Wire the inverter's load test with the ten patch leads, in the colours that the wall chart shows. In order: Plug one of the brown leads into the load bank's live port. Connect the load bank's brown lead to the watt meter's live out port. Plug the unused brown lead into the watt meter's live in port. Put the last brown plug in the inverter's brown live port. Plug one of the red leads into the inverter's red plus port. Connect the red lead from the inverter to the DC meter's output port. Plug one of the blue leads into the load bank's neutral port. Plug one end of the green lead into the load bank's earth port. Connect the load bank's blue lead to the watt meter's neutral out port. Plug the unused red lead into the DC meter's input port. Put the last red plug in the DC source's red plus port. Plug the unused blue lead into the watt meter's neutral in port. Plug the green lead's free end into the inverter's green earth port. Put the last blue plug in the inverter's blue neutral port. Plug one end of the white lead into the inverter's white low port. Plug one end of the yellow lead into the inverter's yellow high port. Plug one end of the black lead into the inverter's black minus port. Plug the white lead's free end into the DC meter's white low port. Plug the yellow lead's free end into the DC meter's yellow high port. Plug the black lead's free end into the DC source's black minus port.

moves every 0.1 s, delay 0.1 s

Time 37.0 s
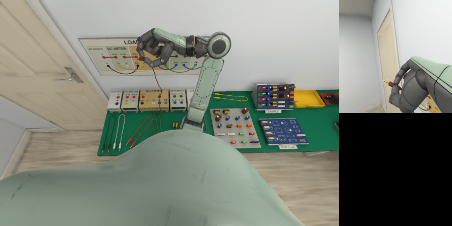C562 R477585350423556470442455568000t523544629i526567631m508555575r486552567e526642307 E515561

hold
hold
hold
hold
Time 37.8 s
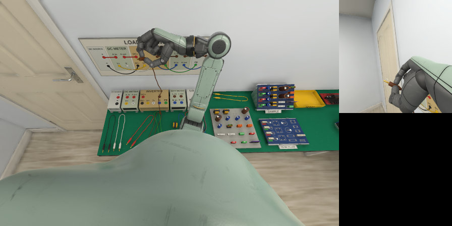C562 R477585350422556470442455568000t523544629i526567631m508555575r486552567e526642307 E515561

hold
hold
hold
hold
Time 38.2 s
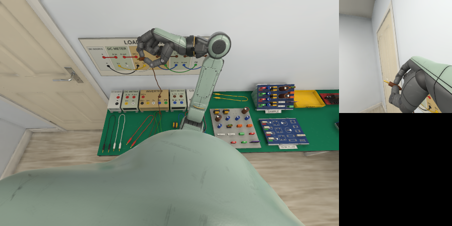C562 R477585350422556470442455568000t523544629i526567631m508555575r486552567e526642307 E515561

R505500484501500501500
R509501469501500503500
R512501463501500504500t502510495i501489493r500499501
R513501462501499504500t503513493i502487491
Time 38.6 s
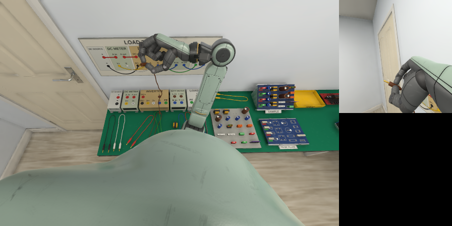C562 R480585339420553472444452568000t523544629i525567631m508555575r486552567e528647300 E515561

R513502463500499503500t503515492i503485490
R513503464500499503500t503517491i503483489
R513503464500498504500t503519489i503481487
R513502463500498504500t503521487i504480485
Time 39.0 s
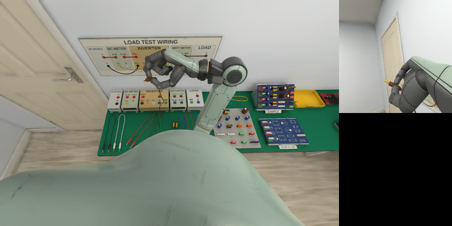C562 R486586323418549472446449567000t523544629i525567631m508555575r486551567e530653288 E515561

R513502463500499503500
R513502462501499503500t504521488
R514503458501498504500
R515505457500498504500
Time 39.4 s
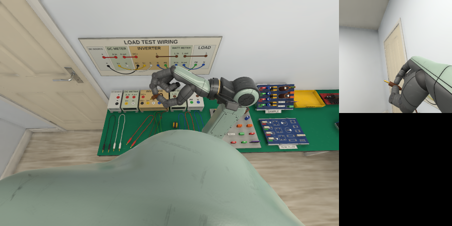C562 R491586306415545472449444566000t523544629i525567631m508555575r486551567e531657276 E515561

R510515472500502503500
R503527490500506502500
R500531498499507501500
R500533500499508500500
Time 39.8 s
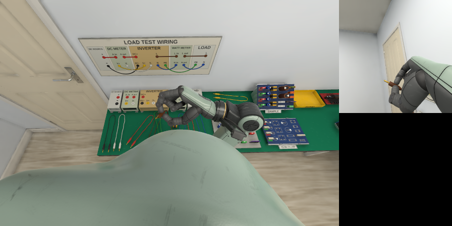C562 R494596299411542479457443570000t523544629i525567631m508555575r486551567e521663260 E515561

R502540503499510498500
R505546507499513496500
R510544515498514494500
R514538523498513492500
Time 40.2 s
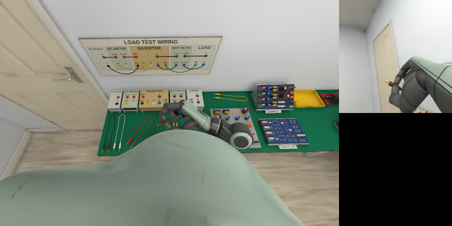C562 R496615303411545495468446578000t523544629i525567631m508555575r486551567e506665248 E515561

R516531527499511488500
R517526527501509484500
R516522527502508482500
R515520526503508482500
